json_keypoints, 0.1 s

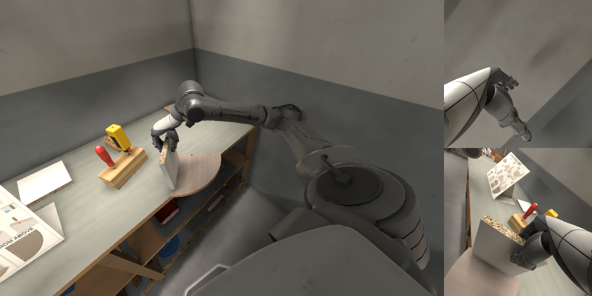R 581 -91 164, -3 6 -100, 44 90 4, 13, tips 16 35 134, 25 64 136, 6 64 136, -11 63 131. L 643 497 471, 69 32 -65, -68 -2 -73, 104, tips 9 10 133, 25 -112 135, 7 -113 135, -11 -113 131. Base. Head -33 45. Camera 123 -43 592, 59 -38 -71, -54 -84 0
{"right": {"points": [584.9, -97.8, 284.2, 574.1, -105.3, 163.8, 588.3, -76.1, 165.1], "thumb": [16.0, 35.1, 134.0], "index": [24.7, 64.0, 135.5], "middle": [6.1, 63.6, 136.1], "ring": [-11.1, 63.4, 130.8]}, "left": {"points": [560.3, 458.5, 549.4, 600.4, 496.0, 426.1, 684.8, 498.9, 516.5], "thumb": [8.8, 9.9, 133.1], "index": [24.9, -112.4, 134.9], "middle": [6.5, -112.6, 135.3], "ring": [-11.4, -113.2, 131.3]}, "base": [0.0, 0.0, 0.000], "head": [-0.572, 0.793]}

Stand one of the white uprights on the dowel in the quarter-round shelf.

{"right": {"points": [584.5, -98.4, 280.8, 576.0, -100.2, 160.7, 584.7, -82.3, 161.5], "thumb": [16.0, 57.0, 126.1], "index": [23.0, 51.4, 130.2], "middle": [6.6, 56.6, 133.8], "ring": [-11.1, 60.3, 129.8]}, "left": {"points": [560.6, 458.1, 549.6, 600.7, 495.6, 426.3, 685.1, 498.4, 516.6], "middle": [6.5, -112.5, 135.3]}, "base": [0.0, -0.1, 0.000]}
